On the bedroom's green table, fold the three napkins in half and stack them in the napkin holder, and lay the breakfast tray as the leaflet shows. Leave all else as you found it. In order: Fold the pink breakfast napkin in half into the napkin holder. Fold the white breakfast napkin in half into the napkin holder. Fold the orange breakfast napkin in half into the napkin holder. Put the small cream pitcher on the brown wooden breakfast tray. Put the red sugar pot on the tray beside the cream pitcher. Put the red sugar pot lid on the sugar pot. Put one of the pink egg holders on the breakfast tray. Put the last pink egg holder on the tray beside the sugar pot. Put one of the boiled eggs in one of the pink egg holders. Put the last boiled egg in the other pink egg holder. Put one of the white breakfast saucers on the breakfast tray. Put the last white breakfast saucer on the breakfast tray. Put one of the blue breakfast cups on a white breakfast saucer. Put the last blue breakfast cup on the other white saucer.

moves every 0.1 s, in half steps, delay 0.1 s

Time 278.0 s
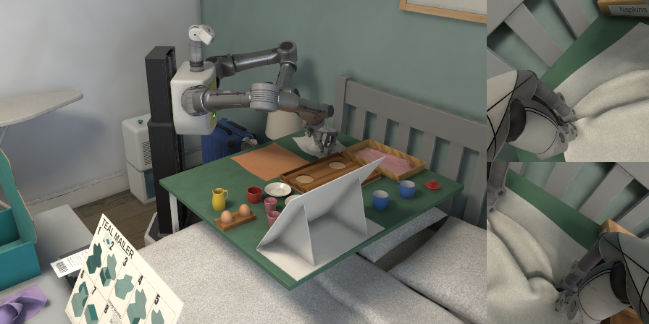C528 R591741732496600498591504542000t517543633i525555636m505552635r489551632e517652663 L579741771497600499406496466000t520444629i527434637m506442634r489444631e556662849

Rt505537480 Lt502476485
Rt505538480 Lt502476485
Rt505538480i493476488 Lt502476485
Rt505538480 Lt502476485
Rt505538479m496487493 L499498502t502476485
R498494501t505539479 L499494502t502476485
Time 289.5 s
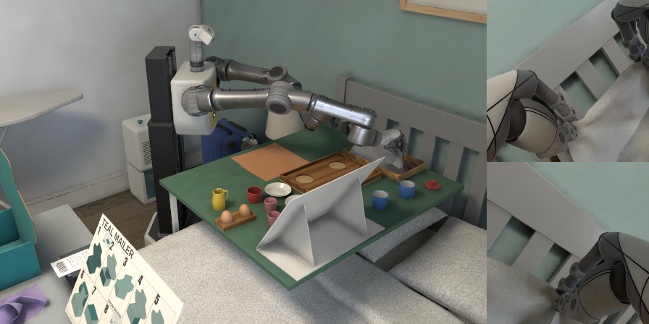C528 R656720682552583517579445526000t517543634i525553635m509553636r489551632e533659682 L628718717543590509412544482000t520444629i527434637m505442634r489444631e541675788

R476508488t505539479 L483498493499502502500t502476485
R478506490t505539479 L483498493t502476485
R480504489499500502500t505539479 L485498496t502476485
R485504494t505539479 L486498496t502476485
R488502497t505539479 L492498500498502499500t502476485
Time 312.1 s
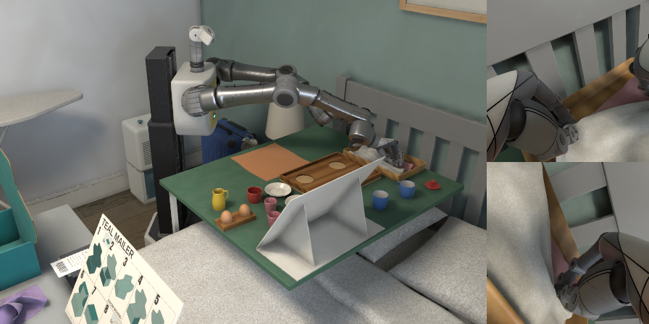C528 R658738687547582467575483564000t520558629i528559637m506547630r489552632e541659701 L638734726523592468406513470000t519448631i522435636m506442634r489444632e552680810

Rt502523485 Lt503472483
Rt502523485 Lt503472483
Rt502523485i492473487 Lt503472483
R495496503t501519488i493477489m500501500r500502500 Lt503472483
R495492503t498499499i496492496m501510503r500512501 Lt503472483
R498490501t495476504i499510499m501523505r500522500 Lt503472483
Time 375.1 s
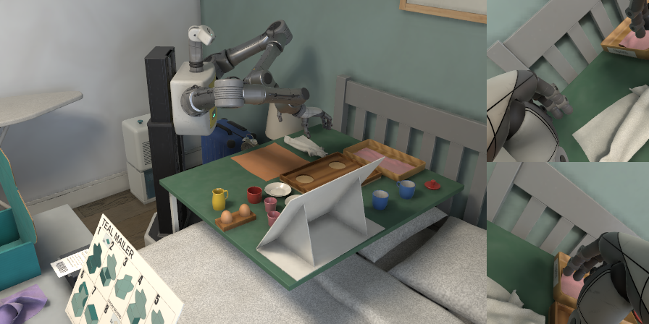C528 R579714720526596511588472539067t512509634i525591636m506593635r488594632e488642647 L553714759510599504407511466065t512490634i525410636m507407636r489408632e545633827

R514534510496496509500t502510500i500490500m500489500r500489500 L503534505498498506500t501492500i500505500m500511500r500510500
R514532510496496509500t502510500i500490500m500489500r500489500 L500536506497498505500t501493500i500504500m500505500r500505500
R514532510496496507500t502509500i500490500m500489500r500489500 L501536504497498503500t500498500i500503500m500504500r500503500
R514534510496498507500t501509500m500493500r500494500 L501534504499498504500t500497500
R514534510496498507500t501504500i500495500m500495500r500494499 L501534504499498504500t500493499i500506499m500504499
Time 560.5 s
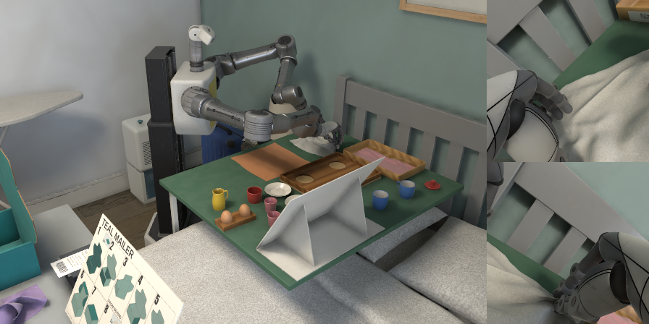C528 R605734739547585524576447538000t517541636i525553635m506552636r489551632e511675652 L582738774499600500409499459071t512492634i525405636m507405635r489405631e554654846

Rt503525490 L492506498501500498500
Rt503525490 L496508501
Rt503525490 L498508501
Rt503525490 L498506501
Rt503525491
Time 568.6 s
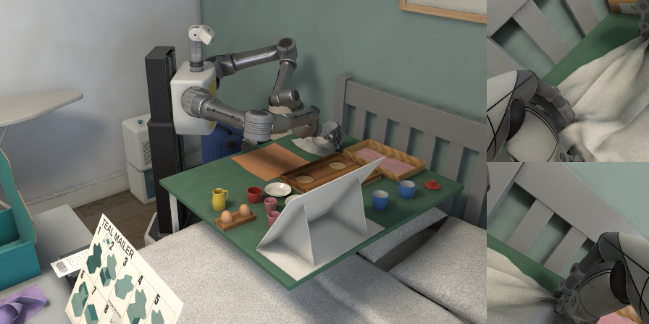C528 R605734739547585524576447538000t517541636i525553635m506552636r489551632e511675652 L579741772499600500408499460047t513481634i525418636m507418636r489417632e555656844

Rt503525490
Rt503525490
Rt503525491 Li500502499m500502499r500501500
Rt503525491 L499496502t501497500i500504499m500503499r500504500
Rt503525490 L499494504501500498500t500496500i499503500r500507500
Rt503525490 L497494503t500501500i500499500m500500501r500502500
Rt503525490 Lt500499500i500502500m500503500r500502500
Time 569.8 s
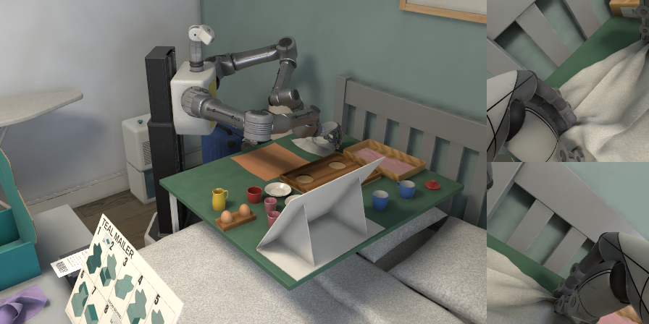C528 R605734739547585524576447538000t517541636i525553635m506552636r489551632e511675652 L579740772500600500408500460036t514476634i525423635m506424635r489424631e555655844

Rt503525490 Lt500498500
Rt503525490 Lt500502501i500498501m500499501
Rt503525490 Lt500499500i500501500m500501500r500502500
Rt503525490 Lt500493499i500504499m500503499r500503500
Rt503525490 Lt500498500i500502500m500503500r500502500
Rt503525490 Lt500499500m500501500r500502500
Rt503525491 Lt500494499i500504500m500502500r500501500
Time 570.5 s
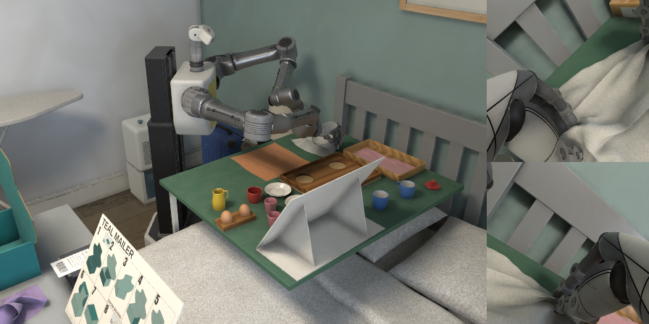C528 R605734739547585524576447538000t517541636i525553635m506552636r489551632e511675652 L579740772500600500408500460028t515471634i525426635m506427635r489427631e555655844

Rt503525491 Lt500500501i500502500m500501500
Rt503525490 Lt500498500i500502500m500502500r500503500
Rt503525490 Lt499503501m500500501r500501500
Rt503525490 Lt500498500i500503500m500503500r500503500
Rt503525490 Lt500495499i500503499m500501499
Rt503525490 Lt500499500i500501500m500501500r500501500
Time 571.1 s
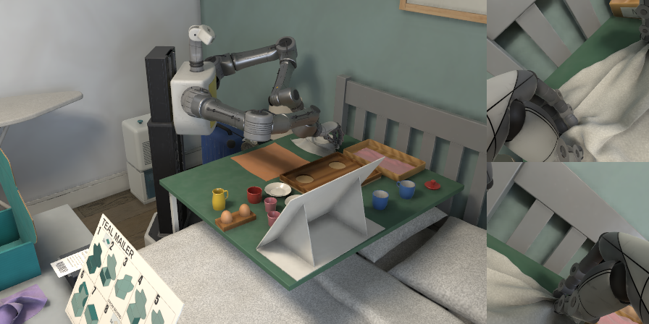C528 R605734739547585524576447538000t517541636i525553635m506552636r489551632e511675652 L579740772500600500408500460022t515468634i525431635m506430636r489430631e555655844

Rt503525490 Lt500499500i500501500m500501500
Rt503525491 Lt500494498i499503499m500503499r500505500
Rt503525491 Lt500499500i500501500m500502500r500503500
Rt503525490 Lt500498501i500503501m500504501r500504500
Rt503525490 Lm500504501
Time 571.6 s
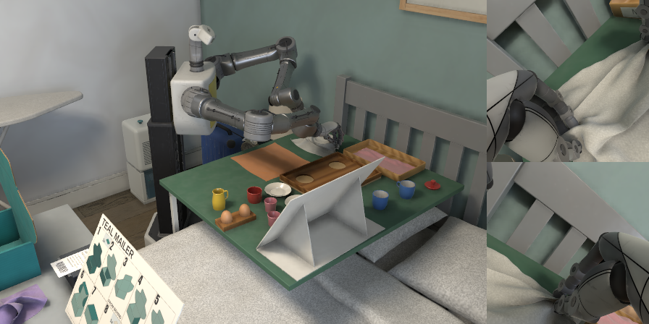C528 R605734739547585524576447538000t517541636i525553635m506552636r489551632e511675652 L579740772500600500408500460015t516464634i525433635m506433635r489435632e555655844

Rt503525490 Lt500501500i500501500m500501500r500502500
Rt503525490 Lt500499500i500501500m500501500r500502500
Rt503525490 Li500502500m500501500
Rt503525490 Lt501496500i500505500m500506500r500504500
Rt503525491 Lt501495500i500506500r500506500
Rt503525491 Lt501495500i500506500m500506500
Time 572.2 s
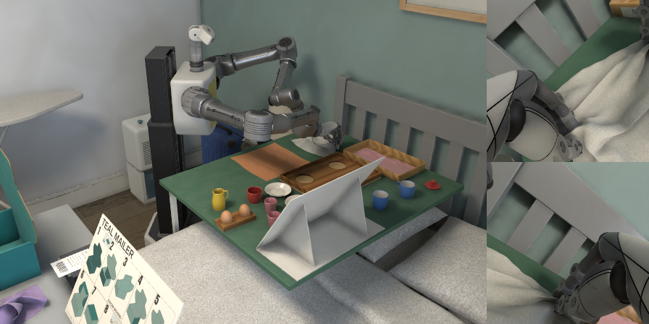C528 R605734739547585524576447538000t517541636i525553635m506552636r489551632e511675652 L579740772500600500408500460007t517462634i525438636m506439636r489439632e555655844

Rt503525490 Lt501496500i500506499m500506499r500506500
Rt503525490 Lt501496500i500507499m500506499r500506500
Rt503525490 Lt501495500i500506499m500506500
Rt503525490 Lt501494500i500506499m500505500
Rt503525490 Lt501495499i499503499m500502499
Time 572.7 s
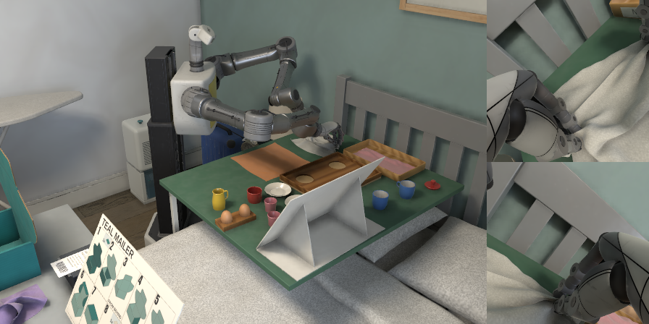C528 R605734739547585524576447538000t517541636i525553635m506552636r489551632e511675652 L579740772500600500408500460000t517459636i526445636m507446637r489448632e555655844

Rt503525490 Lt502487496i498507497m500505497
Rt503525491 Lt502480493i497511496m499507496r500501500
Rt503525491 Lt503477492i496513495m499508496
Rt503525490 Lt503478492
Rt503525490 Lt503477492
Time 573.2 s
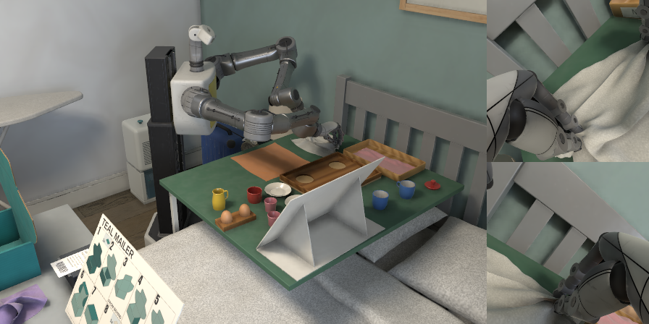C528 R605734739547585524576447538000t517541636i525553635m506552636r489551632e511675652 L579740772500600500408500460000t517458636i525445636m506446636r489449632e555655844

Rt503525490 Lt503477492
Rt503525490 Lt503477492
Rt503525490 Lt503478492
Rt503525490 Lt503478492
Rt503525491 Lt503478492
Rt503525491 Lt503478492
Rt503525490 Lt503478492
Rt503525490 Lt503478492
Rt503525490 Lt503478492
Rt503525490 Lt503478492
R498496501t503525490 L498496501t503475490i497515494m500508496
R499494502t503525490 L498492501t503475490
R499488502t503525491e500502500 L499484502501500498500t503475490m499508496
R499484502t503525491e500502500 L499476502501502496500t503474490
R502478499t503525490e501490502 L499466502501502496500t503474490
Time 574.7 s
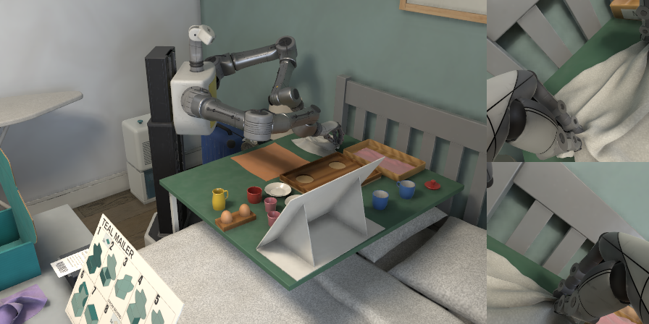C528 R605733739547585524576447538000t517541636i525553635m506552636r489551632e511675652 L580738772501600500408501460000t517458636i527446636m507446636r489449632e554654845

R504470499499500502500t503525490e505482505 L501456502502502494500t503474490
R502466501t503525490e503476505 L501450502503504495500t503474490
R502464499t503525490e501470504 L501448502503504495500t503474490
R504464499500502500500t503525490e502468507 L503450503502504492500t503474490
R504460499t503525491 L503450503502504492500t503474490
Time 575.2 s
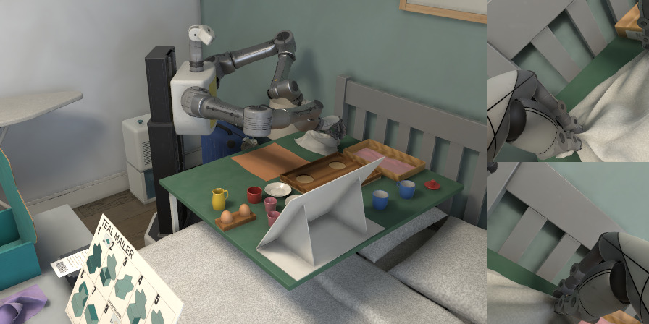C528 R606725738546585523576448538000t517541636i525553635m506552636r489551632e511668653 L580726772506600502407506463000t517458636i527446636m506446636r489449632e552646846

R504458499500502500500t503525491 L502450501504502493500t503474490
R504452499t503525490 L502450499504502493500t503474490
R504452499500502500500t503525490 L504450499502504492500t503474490
R504450499501504498500t503525490 L504450501502504492500t503474490
R504450499t503525490 L504450499502504492500t503474490e488472499
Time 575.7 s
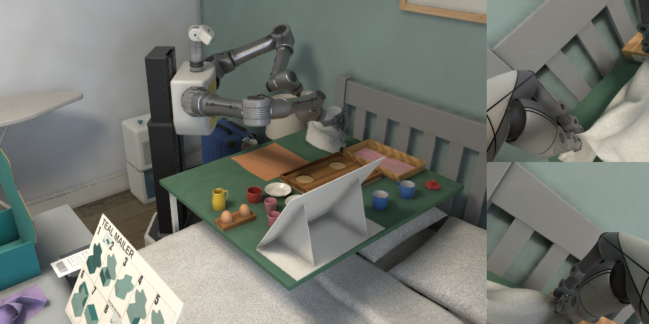C528 R608713737547585523577448536000t517541636i525553635m506552636r489551632e509660654 L582713772513599504407514466000t517458636i527446636m506447636r489449632e549638846

R504448499501504498500t503525490 L505450497502504492500t503474490e487472501
R505448497501504498500t503525490 L504450499502504492500t503474490e487474501
R504450499t503525491 L504450501504504493500t503474490
R504454499501502498500t503525491 L504454501502504492500t503474490
R504462501t503525490 L502462501502502494500t503474490
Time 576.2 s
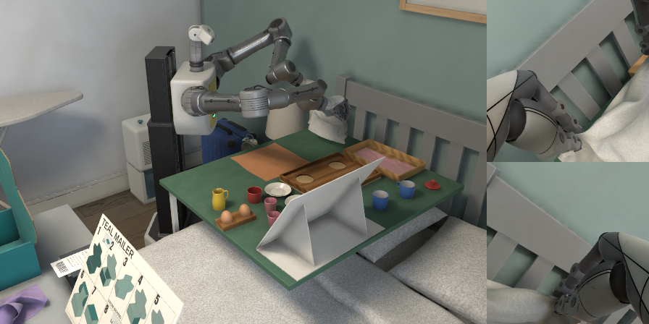C528 R610700736549584522577447534000t517541636i525553635m506552636r489551632e508652655 L584700771520598507407521470000t517458636i527446636m506447636r489449632e545631847

R502472501501502498500t503525490 L502472501501502496500t503474490
R502482501t503525490 L500482500501502496500t503474490
R499490502t503525490 L500490500t503474490
Rt503525490 Lt503474490
Rt503525490 Lt503474490
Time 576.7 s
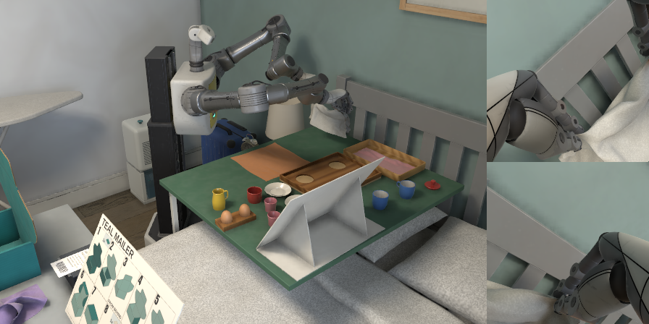C528 R611695736550584522577446533000t517541636i525553635m506552636r489551632e507650655 L585695771523597507407524472000t517458636i527446636m506447636r489449632e544629847

Rt503525490 Lt503474490
Rt503525491 Lt503474490
Rt503525491 Lt503474490
Rt503525490 Lt503474490
Rt503525490 Lt503474490
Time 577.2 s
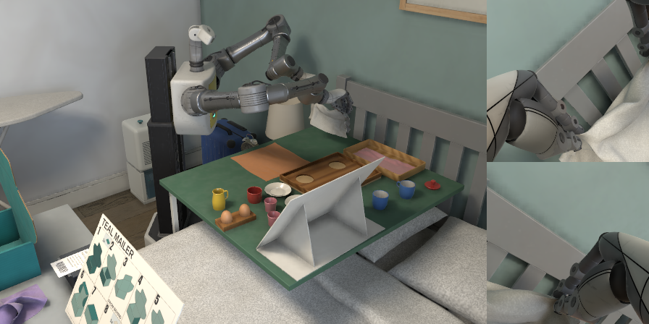C528 R611695736550584522577446533000t517541636i525553635m506552636r489551632e507650655 L585695771523597507407524472000t517458636i527446636m506447636r489449632e544629847

Rt503525490 Lt503474490
Rt503525490 Lt503475490
Rt503525490 Lt503475490
Rt503525490 Lt503474490
Rt503525490 Lt503474490
Rt503525491 Lt503475490
Rt503525491 L497498503t503475490
Rt503525490 Lt503475490
Rt503525490 Lt503474490
Rt503525490 Lt503475490
Rt503525490 Lt503475490
Rt503525490 Lt503475490
Rt503525490 Lt503475490
Rt503525490 Lt503475490
Rt503525491 Lt503475490
Rt503525491 Lt503474490
Rt503525490 Lt503474490
Rt503525490 Lt503475490
Rt503525490 Lt503475490
Rt503525490 Lt503475490
Rt503525490 Lt503474490
Rt503525490 Lt503474490
Rt503525490 Lt503475490
Rt503525491 Lt503475490
Rt503525491 Lt503475490
Rt503525490 Lt503474490
Rt503525490 Lt503474490
Rt503525490 Lt503475490
Rt503525490 Lt503475490
Rt503525490 Lt503475490
Rt503525490 Lt503474490
Rt503525490 Lt503474490
Rt503525491 Lt503475490
Rt503526491 Lt503475490
Rt503525490 Lt503475490
Rt503525490 Lt503474490
Rt503525490 Lt503474490
Rt503526490 Lt503475490
Rt503526490 Lt503475490
Rt503525490 Lt503475490
Rt503525490 Lt503474490
Rt503526490 Lt503474490
Rt503526490 Lt503475490
Rt503526490 Lt503475490
Rt503526490 Lt503475490
Rt503525490 Lt503474490
Rt503525490 Lt503474490
Rt503526490 Lt503475490
Rt503526490 Lt503475490
Rt503526490 Lt503475490
Rt503526490 Lt503474490
Rt503526490 Lt503474490
Rt503526490 Lt503475490
Rt503525490 Lt503475490
Rt503526490 Lt503475490
Rt503526490 Lt503474490
Rt503526490 Lt503474490
Rt503526490 Lt503475490
Rt503526490 Lt503475490
Rt503526490 Lt503475490
Rt503526490 Lt503474490
Rt503526490 Lt503474490
Rt503526490 Lt503475490
Rt503526490 Lt503475490
Rt503526490 Lt503475490
Rt503526490 Lt503474490
R500498500500502500500t503526490 L500498500t503474490
R501498498t503526490 Lt503475490
R503498497501502498500t503526490 L502498499501500498500t503475490
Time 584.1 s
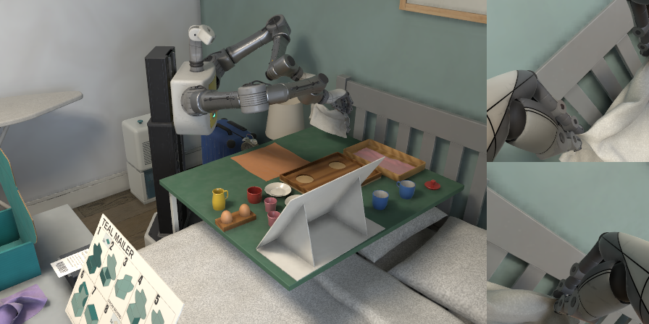C528 R611695735550584521578446532000t517541636i525553635m506552636r489551632e507650655 L585695771523597507407524472000t517458636i527446636m506447636r489449632e544629847

R508496494499504498500t503526490 L505498495501498496500t503475490
R511496488499504498500t503526490 L508496492502498494500t503474490
R514494485501506496500t503525490 L509496490502498494500t503474490
R515494483501506496500t503525490 L509496488502498494500t503475490
R515494483501506496500t503526490 L512496487502498494500t503475490
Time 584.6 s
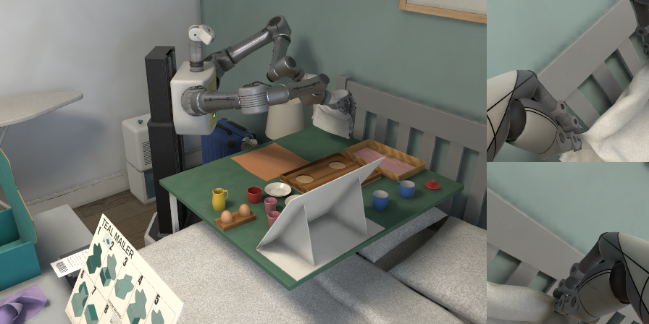C528 R615695732553583519578444529000t517541636i525553635m506552636r489551632e507651655 L588695768527596509409528471000t517458636i527446636m506447636r489449632e544630842

R515496483501506496500t503526490 L511496488502498494500t503475490
R517498484501508496500t503526490 L511496488502500494500t503474490
R514496487t503526490 L509496490502500494500t503474490
R509496490501504498500t503526490 L506496493500498494500t503475490
R506496493501504498500t503526490 L503498497t503475490
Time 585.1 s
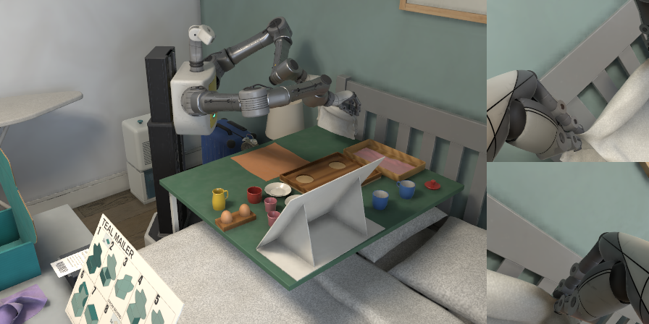C528 R619694727556581518578442524000t517541636i525553635m506552636r489551632e508653654 L591694765531594511410533470000t517458636i527446636m506447636r489449632e545631838

Rt503526490 L502498499501500498500t503475490
R500498500t503526490 Lt503474490
Rt503526490 Lt503474490
Rt503526490 Lt503475490
Rt503526490 Lt503475490
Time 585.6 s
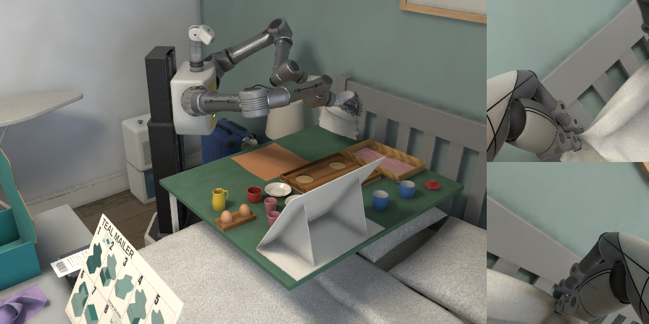C528 R620694726556581517578441523000t517541636i525553635m506552636r489551632e508653654 L592694764532594511411534470000t517458636i527446636m506447636r489449632e545631837

Rt503526490 Lt503475490
Rt503526490 Lt503474490
Rt503526490 Lt503474490
Rt503526490 Lt503475490
Rt503526490 Lt503475490
Rt503526490 Lt503475490
Rt503526490 Lt503474490
Rt503526490 Lt503474490
Rt503526490 Lt503475490
Rt503526490 Lt503475490
Rt503526490 Lt503475490
Rt503526490 Lt503474490
Rt503525490 Lt503474490
Rt503525490 Lt503475490
Rt503526490 Lt503475490
Rt503526490 Lt503475490
Rt503526490 Lt503474490
Rt503525490 Lt503474490
Rt503525490 Lt503475490
Rt503526490 Lt503475490
Rt503526490 Lt503475490
Rt503526490 Lt503474490
Rt503525490 Lt503474490
Rt503525490 Lt503475490
Rt503526490 Lt503475490
Rt503526490 Lt503475490
Rt503526490 Lt503474490
Rt503525490 Lt503474490
Rt503525490 Lt503475490
Rt503526490 Lt503475490
Rt503526490 Lt503475490
Rt503526490 Lt503474490
Rt503525490 Lt503474490
Rt503525490 Lt503475490
Rt503526490 Lt503475490
Rt503526490 Lt503475490
Rt503526490 Lt503474490
Rt503525490 Lt503474490
Rt503525490 Lt503475490
Rt503526490 Lt503475490
Rt503526490 Lt503475490
Rt503525490 Lt503474490
Rt503525490 Lt503474490
Rt503526490 Lt503475490
Rt503526490 Lt503475490
Rt503525490 Lt503475490
Rt503525490 Lt503474490
Rt503525490 Lt503474490
Rt503526490 Lt503475490
Rt503526490 Lt503475490
Rt503526490 Lt503475490
Rt503525490 Lt503474490
Rt503525490 Lt503474490
Rt503525490 Lt503475490
Rt503526490 Lt503475490
Rt503526490 Lt503475490
Rt503525490 Lt503474490
Rt503525490 Lt503474490
Rt503525490 Lt503475490
Rt503526490 Lt503475490
Rt503526490 Lt503475490
Rt503525490 Lt503474490
Rt503525490 Lt503474490
Rt503525490 Lt503475490
Rt503526490 Lt503475490
Rt503526490 Lt503475490
Rt503525490 Lt503474490
Rt503525490 Lt503474490
Rt503525490 Lt503475490
Rt503526490 Lt503475490
Rt503526490 Lt503475490
Rt503525490 Lt503474490
Rt503525490 Lt503474490
Rt503525490 Lt503475490
Rt503526490 Lt503475490
Rt503526490 Lt503475490
Rt503525490 Lt503474490
Rt503525490 Lt503474490
Rt503525490 Lt503475490
Rt503526490 Lt503475490
Rt503526490 Lt503475490
Rt503525490 Lt503474490
Rt503525490 Lt503474490
Rt503525490 Lt503475490
Rt503525490 Lt503475490
Rt503525490 Lt503475490
Rt503526490 Lt503474490
Rt503526490 Lt503474490
Rt503525490 Lt503475490
Rt503525490 Lt503475490
Rt503525490 Lt503475490
Rt503525490 Lt503474490
Rt503526490 Lt503474490
Rt503525490 Lt503475490
Rt503525490 Lt503475490
Rt503525490 Lt503475490
Rt503525490 Lt503474490
Rt503525490 Lt503474490
Rt503525490 Lt503475490
Rt503525490 Lt503475490
Rt503525490 Lt503475490
Rt503525490 Lt503474490
R499498502t503526490 L498498501t503474490
R503498497t503526490 L501498498t503475490
R507498489498502499500t503525490 L506498491501502498500t503475490
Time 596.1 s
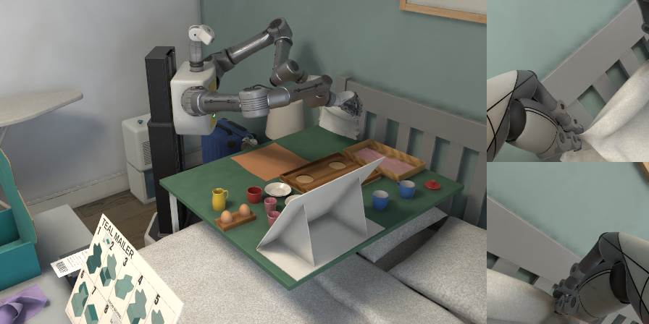C528 R620694726556581517578441523000t517541635i525553635m506552636r489551632e508653654 L592694764532594511411534470000t517458636i527446636m506447636r489449632e545631837

R511500480499502498500t503525490 L511500480501506496500t503475490e501504482
R516502471501502498500t503525490 L518502470502508494500t503474490
R523502459501504496500t503525490 L523502459502510494500t503474490
R529500454501506496500t503525490 L529502454502512492500t503475490
R532502450t503526490 L532502450500514492500t503475490
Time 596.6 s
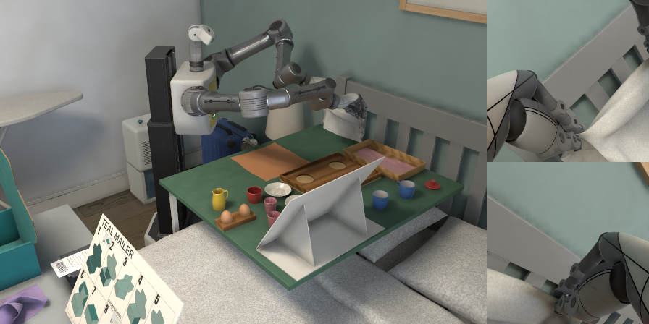C528 R625695718558580515577440521000t517541635i525553635m506552636r489551632e508654654 L597694756536593510411538476000t517458636i527446636m506447636r489449632e546633830

R533502453501502498500t503526490 L532502450500512492500t503475490
R533504453t503525490e513478520 L533504453500508494500t503474490e503522457
R532506459t503525490e519452536 L531506454499506496500t503474490e501522455
R529504462500498500500t503525490e527422563 L527504460499504496500t503475490
R526500465t503526490e534416577 L525504467499504496500t503475490
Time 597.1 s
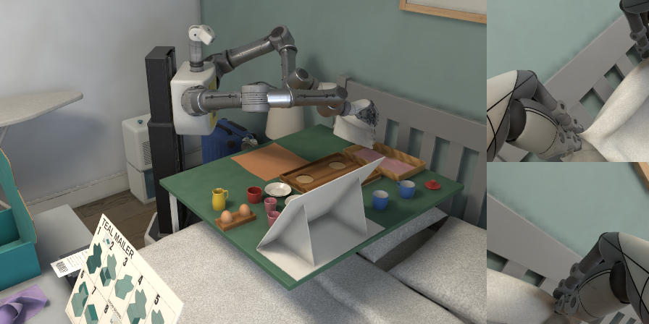C528 R635697705559579516577439520000t517541635i525553635m506552636r489551632e511644661 L607696742541591509411542483000t517458636i527446636m506447636r489449632e546638819

R527494462498500499500t503525490e537434580 L526504465t503475490
R528500456498498499500t503525490e540466568 L530504458499502496500t503474490
R532506450498496501500t503525490e542496552 L533506453499502496500t503474490
R534508449t503525490e542518538 L535506451499504496500t503475490
R535508451497498503500t503525490e540532529 L535506451t503475490
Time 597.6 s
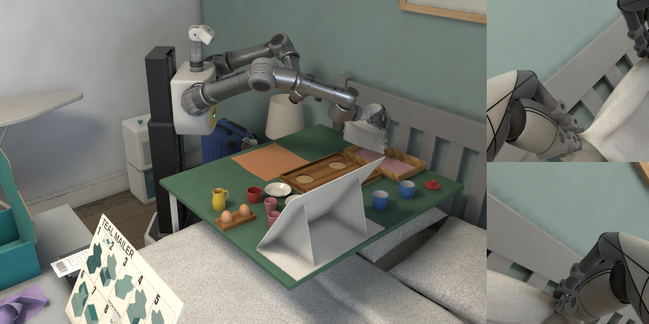C528 R643697693558580517576439523000t517541635i525553635m506552636r489551632e519636676 L616697731543590508412544485000t517458636i527446636m506447636r489449632e545646807

R535504453498498501500t503525490e540544521 L535506453499502496500t503475490
R532504457498498501500t503525490e539548518 L530504456499502496500t503474490
R526504463t503525490 L524502463499502496500t503474490
R519502474500500500500t503525491 L519502474t503475490
R510500486t503525491 L510502486499502498500t503475490
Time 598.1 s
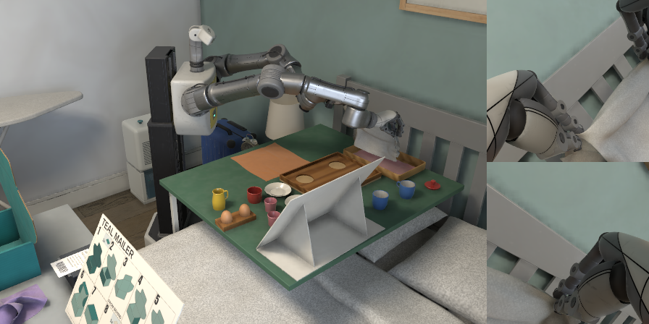C528 R652699681556581518577441525000t517541635i525553635m506552636r489551632e527644680 L624699719545589508412546486000t517458636i527446636m506447636r489449632e541655793

R506498493t503525490 L504500493t503475490
Rt503525490 Lt503474490
R498496501498500499500t503525490 L498496501499500498500t503474490
Rt503525490 L497498503t503475490
Rt503525490 Lt503475490
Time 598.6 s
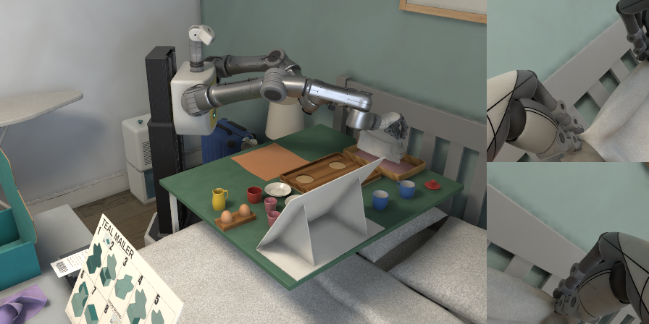C528 R654699679556581518577441526000t517541635i525553635m506552636r489551632e528646681 L626700717546588507413547487000t517458636i527446636m506447636r489449632e540657792

Rt503525490 Lt503475490
Rt503525490 Lt503474490
Rt503525490 L497496505t503474490
Rt503525490 Lt503475490
Rt503525490 Lt503475490
Rt503525490 Lt503475490
